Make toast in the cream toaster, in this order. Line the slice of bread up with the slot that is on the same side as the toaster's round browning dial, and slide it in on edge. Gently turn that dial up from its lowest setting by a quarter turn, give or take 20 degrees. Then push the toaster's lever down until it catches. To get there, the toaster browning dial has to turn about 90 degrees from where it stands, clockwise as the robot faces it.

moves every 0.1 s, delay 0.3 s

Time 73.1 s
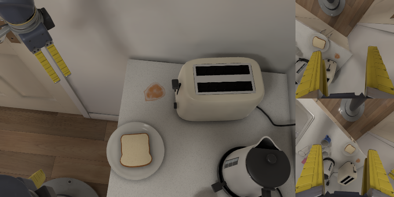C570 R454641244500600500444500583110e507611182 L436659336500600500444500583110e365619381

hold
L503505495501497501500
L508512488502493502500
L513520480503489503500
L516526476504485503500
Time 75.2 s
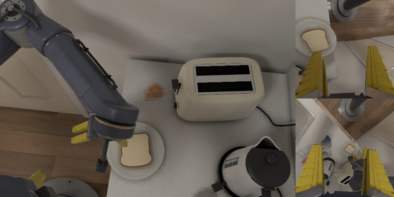C570 R454641244500600500444500583110e507611182 L464703293469595503405469498110e422647354

L511509487495481504500
L510508487495481503500
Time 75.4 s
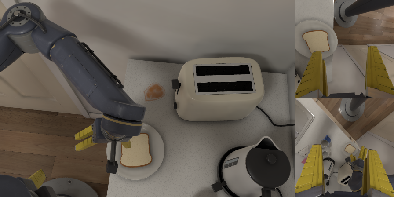C570 R454641244500600500444500583110e507611182 L466704291467594495407466486110e424652353

L510508488495481503500
L510508488494481503500
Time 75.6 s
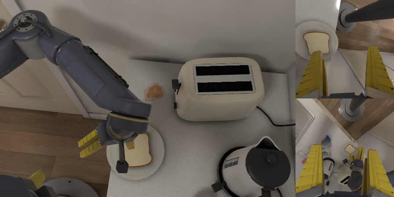C570 R454641244500600500444500583110e507611182 L469706288465593488411463474110e425658352

L510508487494481504500
L510508487495481504500
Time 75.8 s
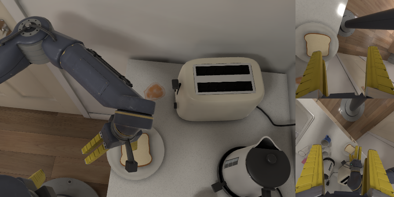C570 R454641244500600500444500583110e507611182 L471708285465591480416460464110e425663351

L511508487495481504500e498532494
L511509487495481503500
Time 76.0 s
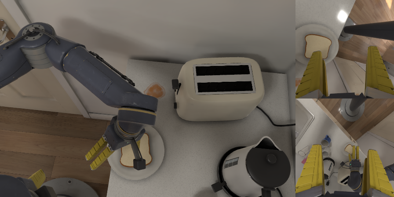C570 R454641244500600500444500583110e507611182 L473709283466589471423456454110e425669351

L511509487495481503500
L510508487495481503500
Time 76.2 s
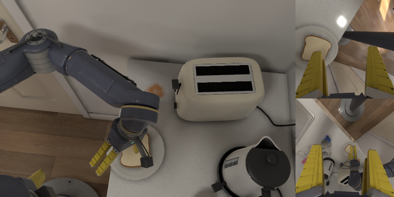C570 R454641244500600500444500583110e507611182 L475711280467587464431452446110e425675350

L510508487495481504500
L510508488495481504500
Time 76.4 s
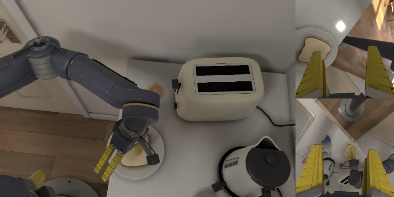C570 R454641244500600500444500583110e507611182 L477713277471585456440448439110e424681348

L511508488495481503500
L511508487495481503500
